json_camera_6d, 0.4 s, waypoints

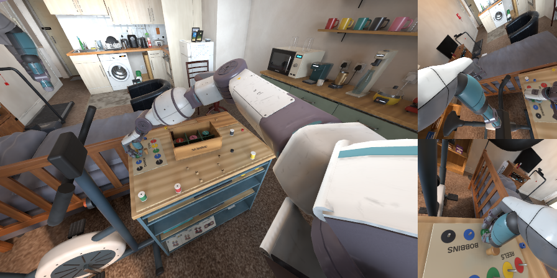R -417 86 809, 0 76 65, -100 -6 7, 12, tips 21 41 154, 34 73 155, 9 73 155. L -491 -177 414, 0 76 65, 73 44 -52, 119, tips 22 14 152, 30 -130 154, 6 -130 154. Camera 622, 0 -77 -64
{"right": {"position": [-0.417, 0.086, 0.809], "rotation": [-0.097, 0.644, -0.759, -0.995, -0.064, 0.073], "gripper": 0.012, "thumb": [0.021, 0.041, 0.154], "index": [0.034, 0.073, 0.155], "middle": [0.009, 0.073, 0.155]}, "left": {"position": [-0.491, -0.177, 0.414], "rotation": [0.682, -0.471, 0.559, 0.731, 0.442, -0.519], "gripper": 0.119, "thumb": [0.022, 0.014, 0.152], "index": [0.030, -0.130, 0.154], "middle": [0.006, -0.130, 0.154]}}

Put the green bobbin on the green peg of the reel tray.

{"right": {"position": [-0.417, 0.086, 0.809], "rotation": [-0.097, 0.644, -0.759, -0.995, -0.064, 0.073], "gripper": 0.015, "thumb": [0.021, 0.039, 0.154], "index": [0.034, 0.075, 0.155], "middle": [0.009, 0.075, 0.155]}, "left": {"position": [-0.491, -0.177, 0.414], "rotation": [0.682, -0.471, 0.560, 0.731, 0.442, -0.519], "gripper": 0.119, "thumb": [0.022, 0.014, 0.152], "index": [0.030, -0.130, 0.154], "middle": [0.006, -0.130, 0.154]}}
